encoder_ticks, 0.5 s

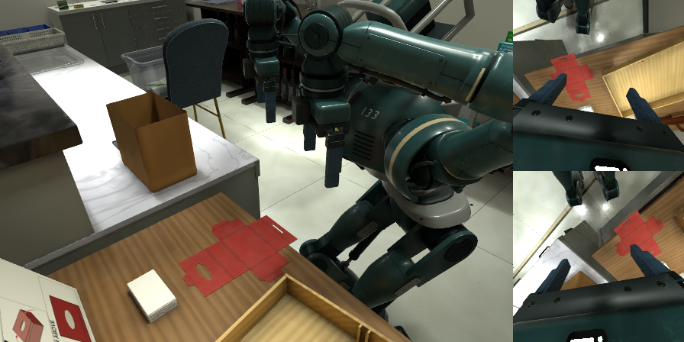R joints 137 13 -96 88 -44 97 -106, 353 0 271, 0 0 -100, 0 100 0, 110. L joints -5 130 41 108 -40 102 -139, 311 278 281, 0 0 -100, 0 100 0, 110. Torso joints 249. Base. Camera 483 780 600, -11 -84 -54, -99 16 -6
3609,2201,952,3044,1543,3153,847,110,1992,3526,2514,3282,1588,3210,467,110,249,0,0,2048

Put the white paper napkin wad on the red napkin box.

3609,2202,951,3045,1543,3153,847,110,1991,3527,2514,3282,1588,3210,468,110,249,16,75,1990
